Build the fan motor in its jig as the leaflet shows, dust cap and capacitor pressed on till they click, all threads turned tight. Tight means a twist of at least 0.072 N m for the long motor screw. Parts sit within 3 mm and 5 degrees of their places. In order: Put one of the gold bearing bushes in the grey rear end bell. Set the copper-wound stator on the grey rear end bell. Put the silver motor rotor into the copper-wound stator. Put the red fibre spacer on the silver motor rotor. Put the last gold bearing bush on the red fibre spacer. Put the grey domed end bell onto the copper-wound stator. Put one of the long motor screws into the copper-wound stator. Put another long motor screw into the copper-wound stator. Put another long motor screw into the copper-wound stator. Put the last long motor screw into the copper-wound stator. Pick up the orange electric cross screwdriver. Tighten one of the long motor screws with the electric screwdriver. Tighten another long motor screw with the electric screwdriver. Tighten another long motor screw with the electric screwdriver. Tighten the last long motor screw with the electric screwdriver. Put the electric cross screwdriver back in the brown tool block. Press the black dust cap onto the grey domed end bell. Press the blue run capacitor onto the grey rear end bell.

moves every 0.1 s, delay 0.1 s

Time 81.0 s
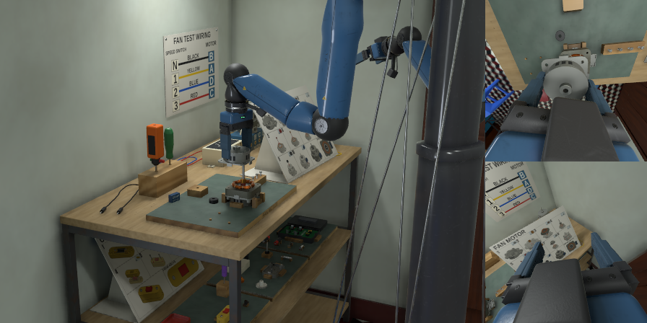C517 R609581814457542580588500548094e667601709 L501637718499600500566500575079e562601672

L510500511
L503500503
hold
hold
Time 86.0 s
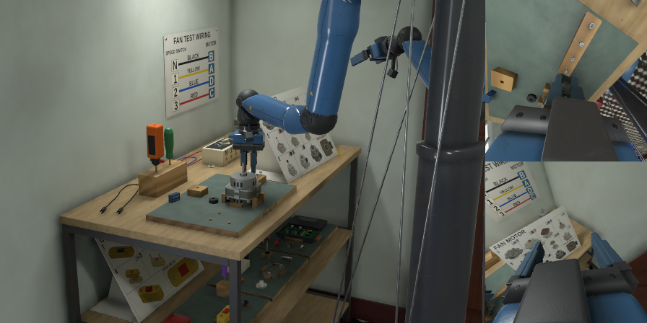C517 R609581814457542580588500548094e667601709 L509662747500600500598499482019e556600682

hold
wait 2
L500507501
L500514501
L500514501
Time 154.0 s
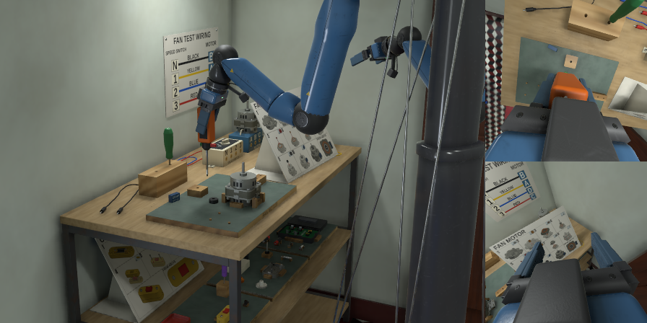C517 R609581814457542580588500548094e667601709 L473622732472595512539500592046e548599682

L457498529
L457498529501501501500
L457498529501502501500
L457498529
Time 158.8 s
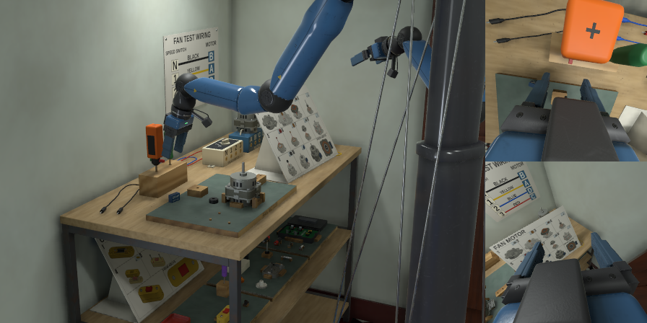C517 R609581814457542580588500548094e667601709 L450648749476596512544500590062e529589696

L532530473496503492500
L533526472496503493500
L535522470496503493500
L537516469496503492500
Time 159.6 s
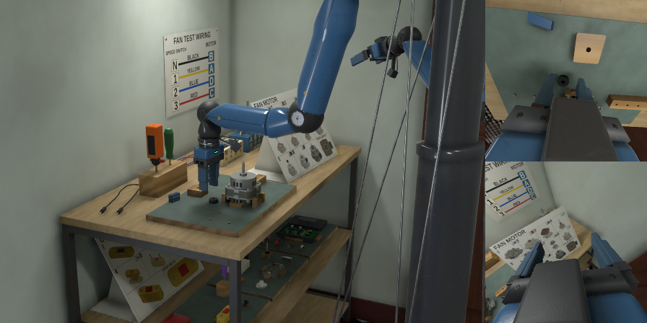C517 R609581814457542580588500548094e667601709 L480666724498600501552500585043e548599680

hold
hold
hold
L500499500
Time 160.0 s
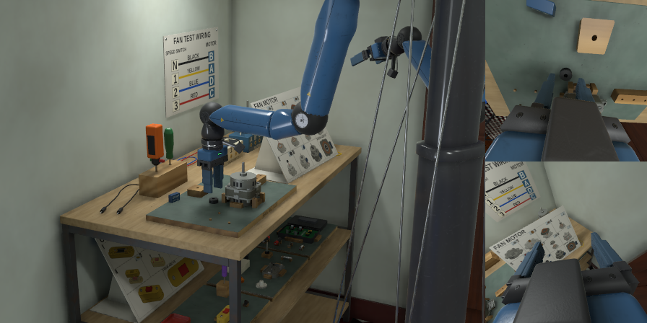C517 R609581814457542580588500548094e667601709 L482666722500600500553500585043e550599679

hold
hold
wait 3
L500501500
hold
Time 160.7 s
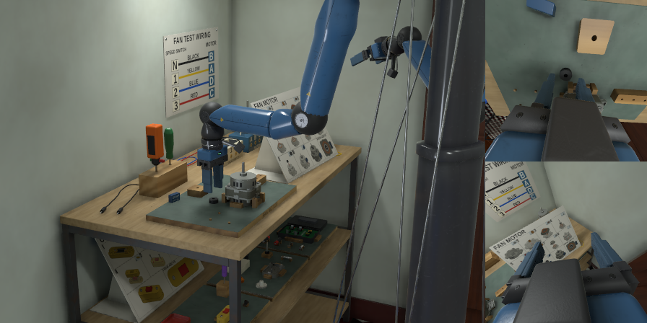C517 R609581814457542580588500548094e667601709 L482666722500600500553500585043e549599679

hold
hold
L500511500
L501522499
L501521499
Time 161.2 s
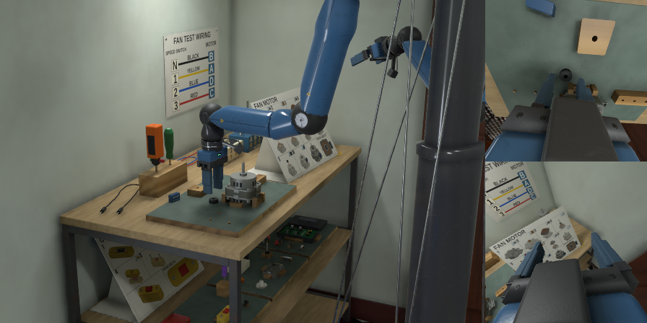C517 R609581814457542580588500548094e667601709 L482668722500600500553500585043e549599679

L501514500
L501507500
hold
hold
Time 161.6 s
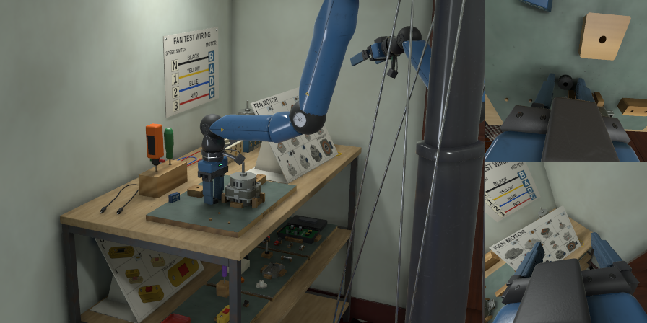C517 R609581814457542580588500548094e667601709 L482675722500600500553500585043e548599680

L500500500500500500460
L500500500500500500460
L500500500500500500460
hold
L500500499500500500462
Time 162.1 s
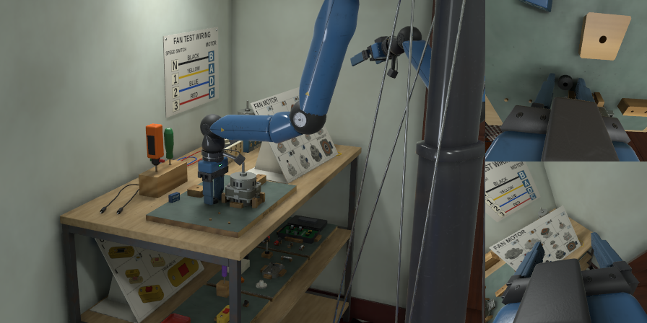C517 R609581814457542580588500548094e667601709 L482675722500600500553500585038e548599680

hold
hold
hold
L500486501500501500500
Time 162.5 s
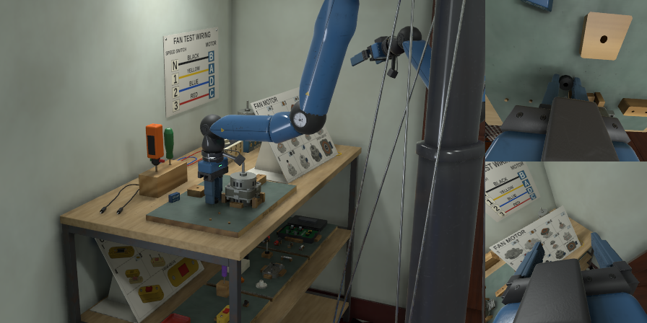C517 R609581814457542580588500548094e667601709 L482675721500600500553500585028e548599680

L501471501500502500500
L503459500500504500500
L507452500500505500500
L515451500499505499500
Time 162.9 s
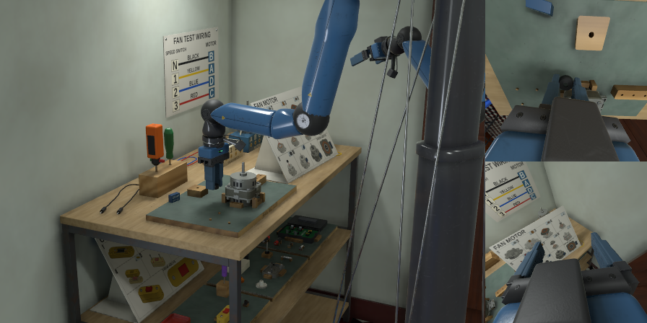C517 R609581814457542580588500548094e667601709 L483661722499600501557500582028e551600679

L524455500499506499500
L533463501500506499500
L539471502500506499500
L536483501500505500500
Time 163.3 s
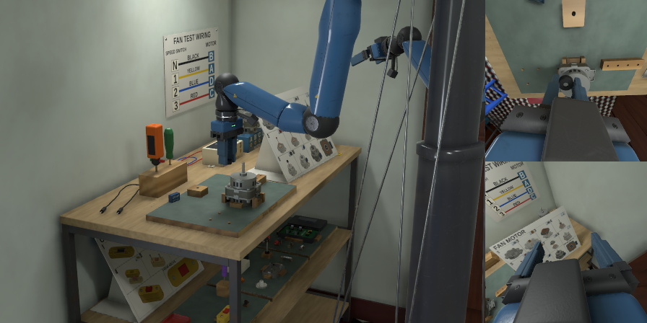C517 R609581814457542580588500548094e667601709 L495643722500600500564500577028e557601676

L527494501500503499500
L515499500
hold
hold
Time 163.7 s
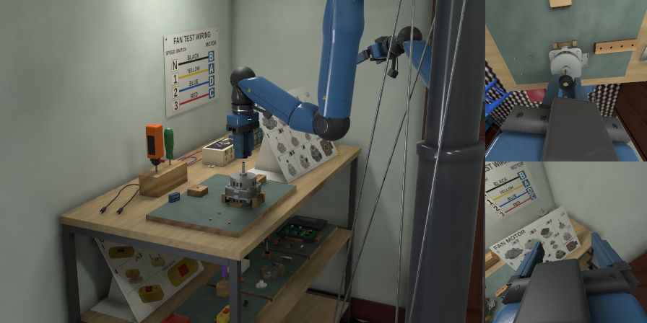C517 R609581814457542580588500548094e667601709 L505640722500600500567500575028e563601671

hold
hold
hold
hold
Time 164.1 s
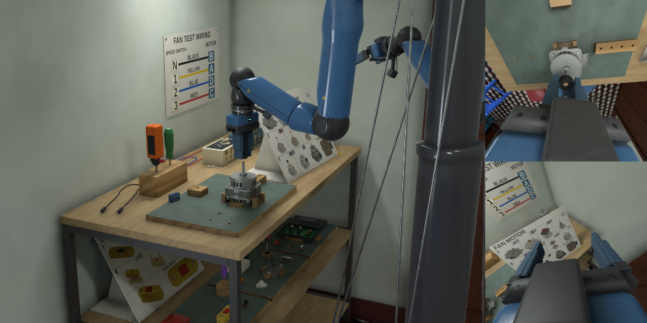C517 R609581814457542580588500548094e667601709 L505640722500600500567500575028e563601671

hold
L501507500
L501513500
L501512500500500501500
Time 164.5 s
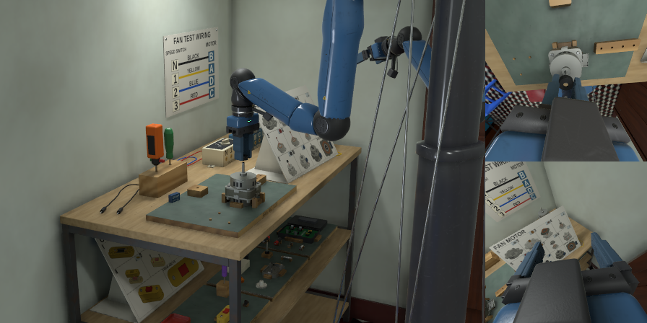C517 R609581814457542580588500548094e667601709 L505642722501600500567500575028e563602671

L500508500
L500507500
L500506500
hold
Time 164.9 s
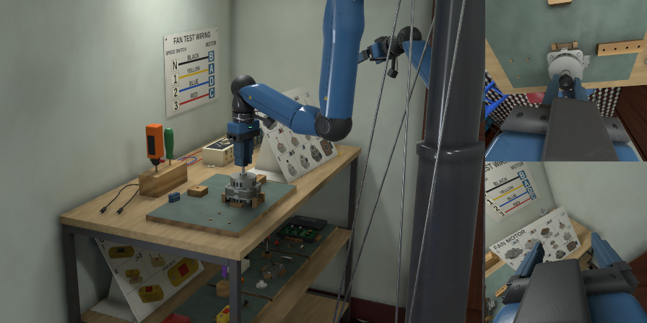C517 R609581814457542580588500548094e667601709 L505646722500600500567500575028e564602670

L500501500
hold
hold
L500507500
L500514500
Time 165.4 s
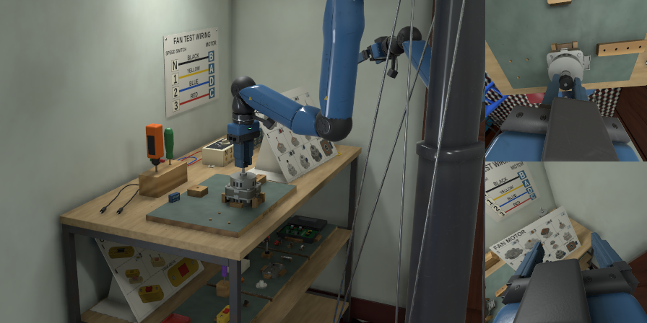C517 R609581814457542580588500548094e667601709 L505647722500600500567500575028e565602670

L500513500
L500509500
L500507500
L501507499
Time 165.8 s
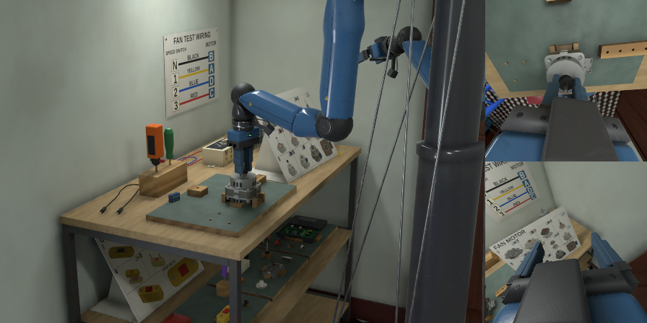C517 R609581814457542580588500548094e667601709 L505652722500600500567500575028e565602670

L501507500
L500506500
L500507500
L501505500
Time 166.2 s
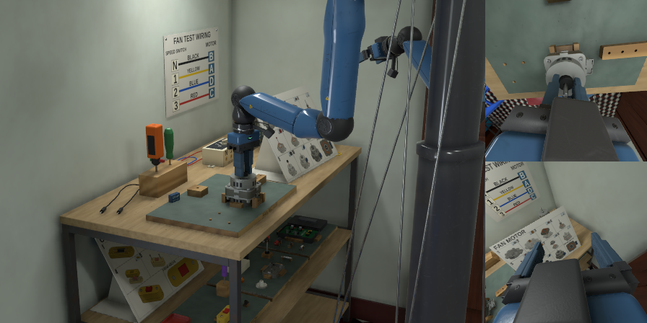C517 R609581814457542580588500548094e667601709 L505654722499600500567500575028e565602669

L501501500
L501498500
L501497500
hold
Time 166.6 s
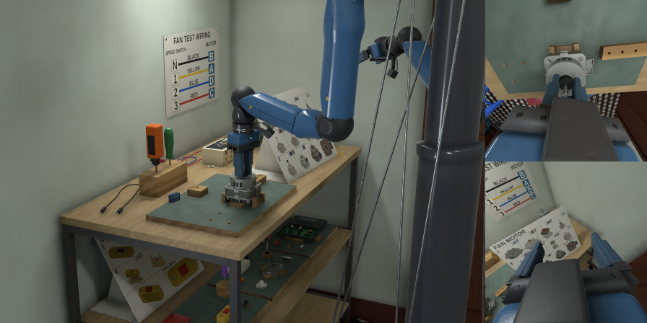C517 R609581814457542580588500548094e667601709 L505654722499600500566500575028e565602669

hold
L501499500
hold
hold
